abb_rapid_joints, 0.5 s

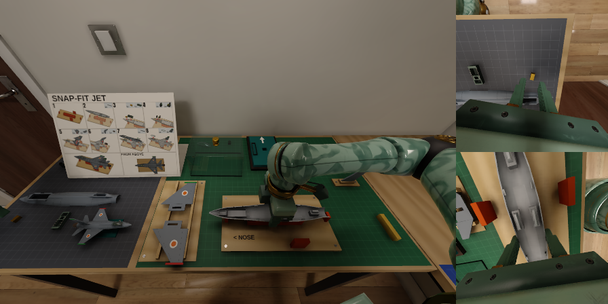R joints 82 55 -84 137 111 -111 43, 359 -199 851, 0 0 -100, -96 27 0, 51. L joints 81 56 -62 55 111 -112 3, 567 535 864, 1 0 -100, 49 87 0, 26. Torso joints 248. Base. Camera 185 -23 1287, 70 -20 -68, -28 -96 0
T_ROB_R: MoveAbsJ [82.1,55.0,-83.8,136.7,110.9,-110.9,42.6], vmax, fine, tool0;
T_ROB_R: g_MoveTo 51.0;
T_ROB_L: MoveAbsJ [81.1,56.3,-61.9,55.3,111.3,-111.8,2.9], vmax, fine, tool0;
T_ROB_L: g_MoveTo 25.8;
Set_torso [247.7];
Set_base [0.0,0.0,0.0];

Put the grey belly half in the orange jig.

T_ROB_R: MoveAbsJ [82.0,55.1,-83.7,136.6,110.9,-110.9,42.4], vmax, fine, tool0;
T_ROB_R: g_MoveTo 63.0;
Set_base [0.1,-0.2,0.0];
